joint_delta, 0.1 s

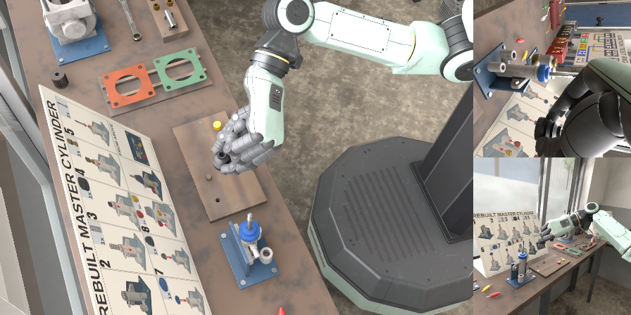R joints 14 0 113 53 -82 -119, 586 59 170, 76 10 -64, -11 99 3, 10, tips 20 35 148, 21 76 150, 8 53 77, -13 50 68. Torso joints 700. Camera 683 504 985, -13 -47 -87, -96 27 -1

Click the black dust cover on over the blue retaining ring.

R438494551468515569490t501516496i503483494m500501499r500501499
